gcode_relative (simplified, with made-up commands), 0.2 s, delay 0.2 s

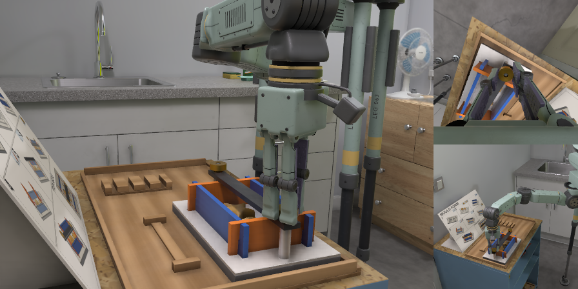R 814 291 899, 0 1 -100, 100 -8 0, 27. Base. Camera 1311 523 1095, -80 -56 -22, -57 82 2

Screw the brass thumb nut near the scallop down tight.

G91 G1 X0.0 Y0.9 Z-0.1 A-0.1 B0.0 C-22.1 S18.4
